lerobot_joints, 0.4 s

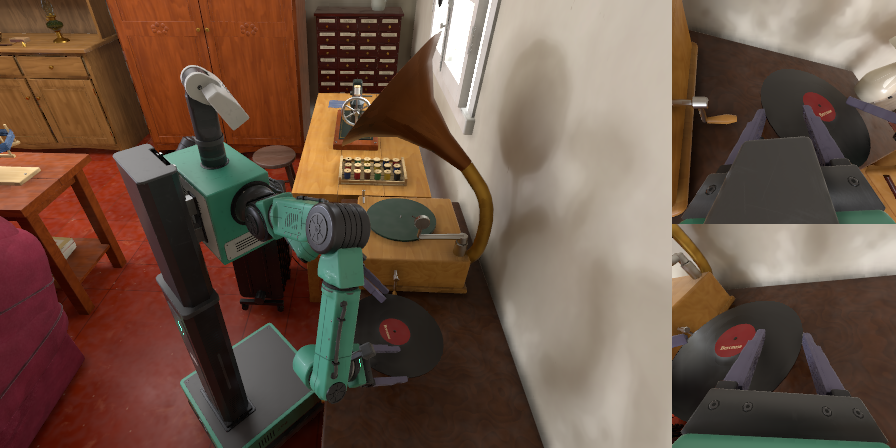R joints -6 121 -109 104 -84 -79 46, 151 -548 869, 82 -31 -49, -50 -80 -34, 55. L joints 48 -15 -102 84 8 -37 84, 279 -382 872, 20 -85 -49, -75 -45 49, 55. Torso joints 717. Camera -271 -815 1657, 52 59 -62, 75 -67 0
{"right_j1.pos": -5.8, "right_j2.pos": 120.6, "right_j3.pos": -108.6, "right_j4.pos": 103.8, "right_j5.pos": -83.7, "right_j6.pos": -79.5, "right_j7.pos": 45.7, "right_grip.pos": 69, "left_j1.pos": 48.1, "left_j2.pos": -15.0, "left_j3.pos": -101.5, "left_j4.pos": 83.8, "left_j5.pos": 8.0, "left_j6.pos": -36.7, "left_j7.pos": 83.6, "left_grip.pos": 68, "t1.pos": 717.0}

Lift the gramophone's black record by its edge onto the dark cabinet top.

{"right_j1.pos": -6.0, "right_j2.pos": 121.6, "right_j3.pos": -108.4, "right_j4.pos": 104.4, "right_j5.pos": -84.5, "right_j6.pos": -79.7, "right_j7.pos": 46.4, "right_grip.pos": 68, "left_j1.pos": 48.7, "left_j2.pos": -15.1, "left_j3.pos": -101.3, "left_j4.pos": 84.5, "left_j5.pos": 8.8, "left_j6.pos": -36.7, "left_j7.pos": 83.5, "left_grip.pos": 68, "t1.pos": 675.2}
